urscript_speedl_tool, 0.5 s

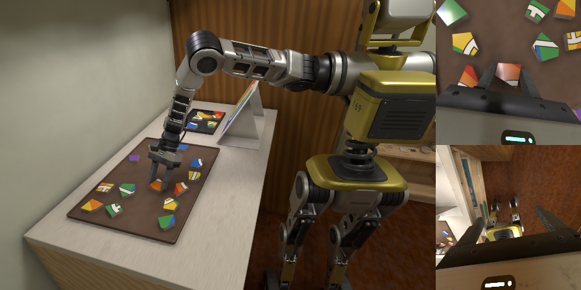R 593 183 957, 0 100 0, 100 0 -6, 110. L -209 552 613, -29 85 -44, -83 0 55, 50. Base. Camera 1441, 0 54 84, 100 0 0

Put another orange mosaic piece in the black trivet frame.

speedl(in_tool([0.000, 0.000, 0.000, 0.00, 0.00, 0.00]), a=5) # right
rq_move(0) # right
speedl(in_tool([0.023, 0.000, -0.038, 0.00, 0.00, 0.00]), a=5) # left
rq_move(157) # left
set_base([0.000, 0.000, 0.000])
